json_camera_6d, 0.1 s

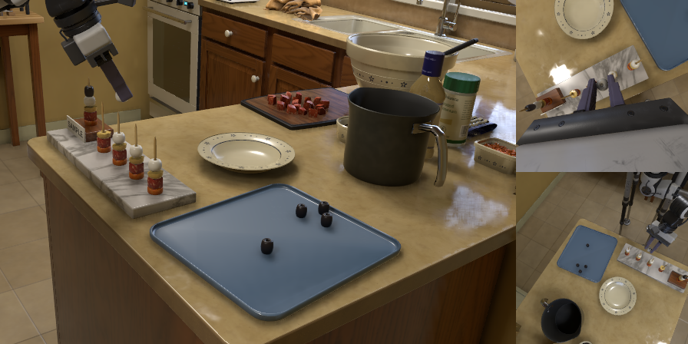R -228 -137 982, 37 75 54, 40 40 -83, 21. Camera 466, 7 -91 -41
{"arm": {"position": [-0.228, -0.137, 0.982], "rotation": [0.839, -0.522, 0.151, 0.397, 0.398, -0.827], "gripper": 0.021}}

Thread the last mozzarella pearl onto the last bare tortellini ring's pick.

{"arm": {"position": [-0.262, -0.149, 1.021], "rotation": [0.786, -0.568, 0.243, 0.513, 0.381, -0.769], "gripper": 0.019}}
